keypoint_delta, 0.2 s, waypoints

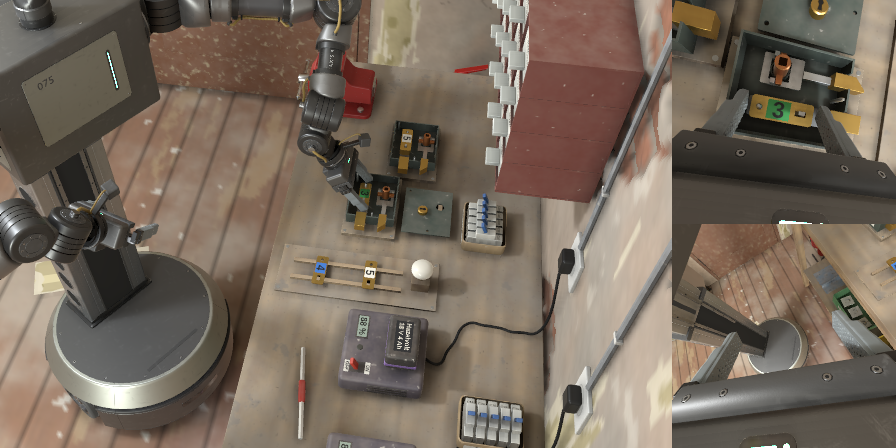R -391 1148 928, 23 66 72, 91 10 -39, 110. L 86 1390 1210, 57 82 -8, -15 0 -99, 82. Base. Camera 1431, 1 78 62, 100 -1 0

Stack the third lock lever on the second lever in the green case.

R500500500 L500500500500500495501499504 B500500500
